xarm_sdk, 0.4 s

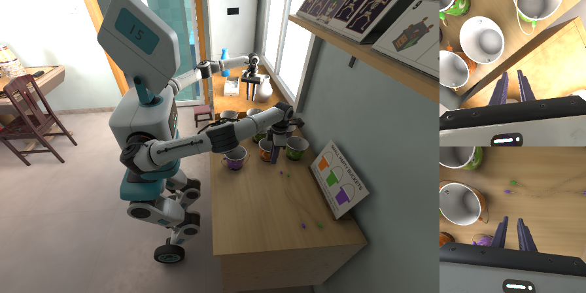R 583 -108 136, 0 0 -100, -12 -99 0, 24. L 583 468 143, 0 0 -100, -87 50 0, 24. Base. Camera 317 -736 799, 2 75 -67, 100 -7 -4
right.set_servo_cartesian([583.4, -108.3, 136.4, -180.0, 0.0, -6.7])
right.set_gripper_position(158)
left.set_servo_cartesian([583.4, 468.4, 142.6, 180.0, 0.1, -119.8])
left.set_gripper_position(158)
base.move(0.0, 0.0, 0.0)

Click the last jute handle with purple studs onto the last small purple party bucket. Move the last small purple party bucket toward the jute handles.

right.set_servo_cartesian([587.0, -107.2, 136.5, -179.8, -0.2, -11.1])
left.set_servo_cartesian([580.8, 460.7, 142.3, 180.3, 0.7, -116.8])
